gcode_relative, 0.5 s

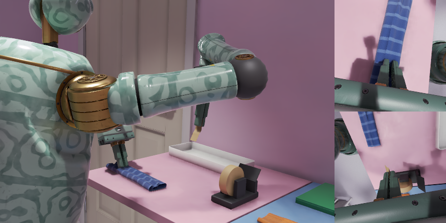R 483 -177 200, -19 0 -98, 98 -2 -19, 2. L 388 63 32, -1 -45 -89, -100 5 -1, 7. Base. Camera -295 -891 414, 66 73 -18, 74 -67 3

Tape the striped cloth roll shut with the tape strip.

T1 G91 G1 X-50.6 Y88.0 Z-38.9 A0.3 B5.4 C-0.5 S0.0
T2 G91 G1 X0.0 Y0.0 Z0.0 A0.0 B0.0 C0.0 S8.8
